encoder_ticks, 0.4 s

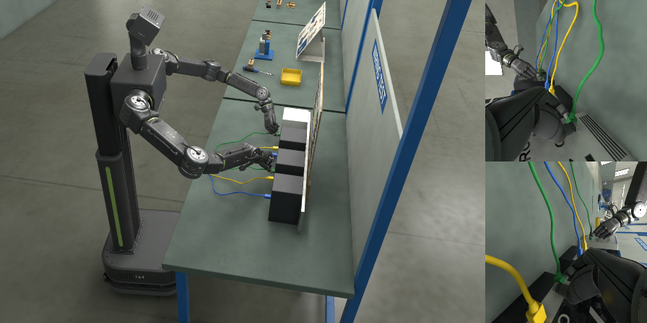R joints 68 38 -91 85 70 -26 -56, 618 -96 68, 66 -6 -74, -3 99 -11, 2, tips 19 29 104, 13 50 105, 5 38 53, -8 36 47, -18 35 43. L joints 61 40 -73 66 110 -44 -117, 646 189 66, 66 -9 -75, 26 96 12, 2, tips 17 -29 103, 14 -50 105, 5 -37 53, -8 -36 47, -19 -35 42. Torso joints 739. Base. Camera 493 -1632 1329, 0 78 -62, 100 4 5
2827,2476,1014,3013,2842,1748,1408,2,19,29,104,13,50,105,5,38,53,-8,36,47,-18,35,43,2740,2502,1218,2797,3296,1551,712,2,17,-29,103,14,-50,105,5,-37,53,-8,-36,47,-19,-35,42,739,0,0,2048

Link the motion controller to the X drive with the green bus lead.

2764,2497,1074,3050,2682,1778,1596,0,12,58,89,20,17,85,5,38,53,-9,35,47,-18,35,42,2701,2531,1241,2846,3312,1627,779,0,13,-56,90,19,-20,87,5,-37,53,-9,-36,47,-19,-35,42,739,0,0,2048
